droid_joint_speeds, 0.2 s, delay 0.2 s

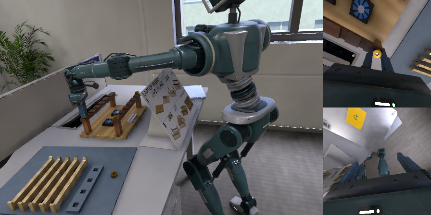R joints 89 44 -81 130 -85 97 -94, 327 -133 209, 0 0 -100, 0 -100 0, 110. L joints 98 74 -111 63 98 -79 -141, 438 605 126, 0 0 -100, -78 62 0, 23. Torso joints 352. Base. Camera -602 930 605, 71 -55 -43, -64 -76 -9

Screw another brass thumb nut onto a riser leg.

[0.00, 0.00, 0.00, 0.00, 0.00, 0.00, 0.00, 0.00, 0.00, 0.00, 0.00, 0.00, 0.00, 0.00, -0.02, 0.66, 0.000, 0.000, 0.000, 0.00]
